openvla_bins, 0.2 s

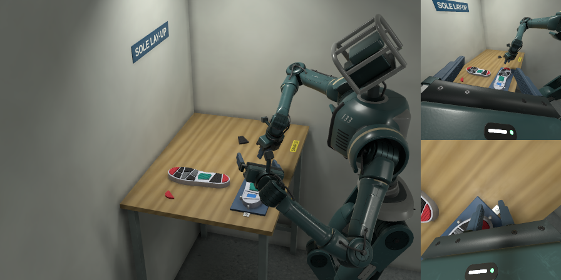R 229 61 2155, -23 64 73, 79 -32 53, 33. L 148 66 1600, -13 -42 90, 96 19 23, 110. Base. Camera 1179, -4 -87 -49

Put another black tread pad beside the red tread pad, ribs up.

133 117 148 130 153 141 76 128 128 128 128 128 128 255 128 128 128
